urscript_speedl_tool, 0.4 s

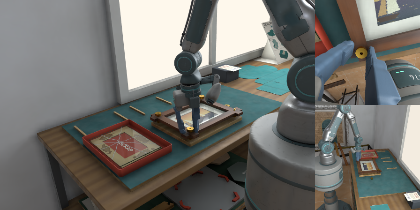R 102 485 878, 7 100 0, 99 -7 15, 32. Base. Camera 557, -2 40 91, 100 6 0

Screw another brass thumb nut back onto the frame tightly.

speedl(in_tool([0.022, -0.010, 0.000, -0.01, 0.11, -1.89]), a=5)
rq_move(176)
set_base([0.000, 0.000, 0.000])
